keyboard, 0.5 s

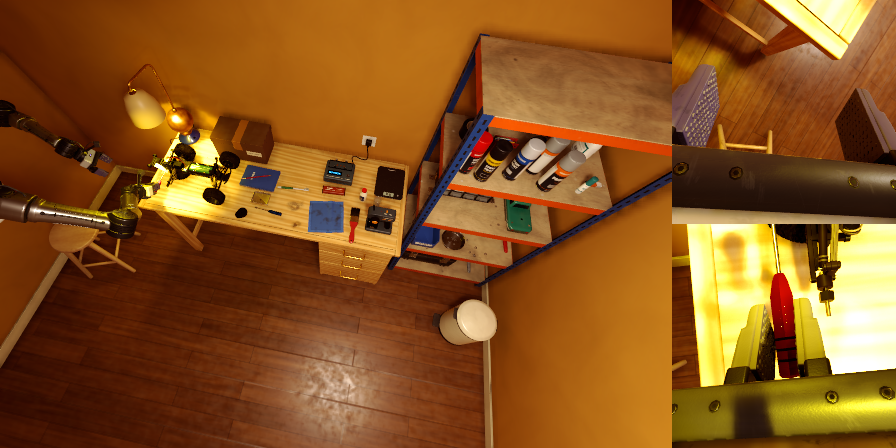R -948 1445 922, 22 64 73, 98 -13 -18, 18. L -1169 1353 977, 58 81 -1, 21 -16 -96, 94. Base. Camera 2287, 3 90 44, 100 -3 0

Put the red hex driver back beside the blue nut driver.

R> a5 f2 w1 k4 l20 x18
